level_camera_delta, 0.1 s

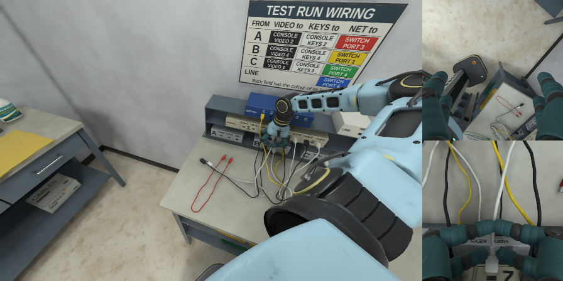R 279 517 487, 1 100 3, -95 0 31, 0, tips 19 -4 110, 19 7 110, -19 12 108, -19 -13 108. L -494 72 99, 0 100 0, -22 0 97, 112, tips 19 66 131, 19 -66 131, -19 -66 131, -19 66 131. Base. Head -38 45. Camera 646, 0 71 71, 100 0 0

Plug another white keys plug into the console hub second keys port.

R503500508500500500501t500513488i500480481m500483486r500517486 L500500500
